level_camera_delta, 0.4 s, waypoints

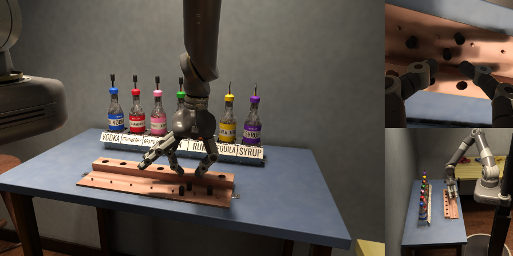R -3 337 660, -8 100 1, -100 -8 4, 27, tips 0 -26 176, 30 124 157, 0 24 178, -30 124 157. Camera 406, 0 31 95, 100 -1 0

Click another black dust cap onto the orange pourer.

R501503497500500500501t500500500i500500500m500501500r500500500
